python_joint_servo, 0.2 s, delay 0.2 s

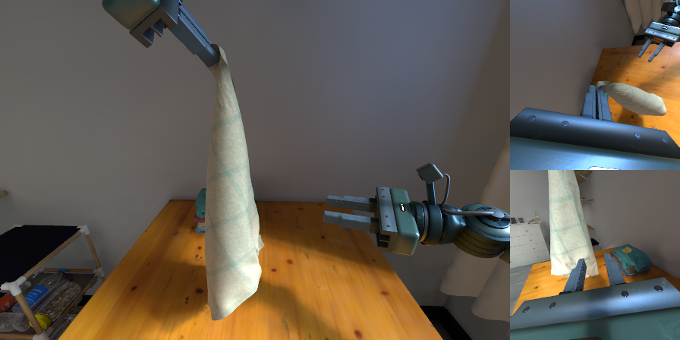R joints 63 74 -61 119 -27 26 -79, 460 -144 1030, 40 92 -7, 91 -38 20, 34. L joints 150 36 -102 92 -61 62 -35, 461 64 1286, 65 -49 -59, -71 -10 -70, 2. Torso joints 280. Base. Head 0 22. Camera 122 0 1245, 93 0 -37, 0 -100 0
right.servo_j([1.096, 1.294, -1.065, 2.076, -0.477, 0.452, -1.373])
right.gripper.move(0.034)
left.servo_j([2.623, 0.635, -1.774, 1.605, -1.072, 1.091, -0.606])
left.gripper.move(0.002)
torso.move(0.280)
base.move(0.000, 0.000, 0.000)
head.move(-0.002, 0.384)

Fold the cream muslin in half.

right.servo_j([1.024, 1.276, -1.032, 2.046, -0.405, 0.502, -1.449])
left.servo_j([2.489, 0.667, -1.664, 1.517, -0.947, 1.112, -0.906])
left.gripper.move(0.003)
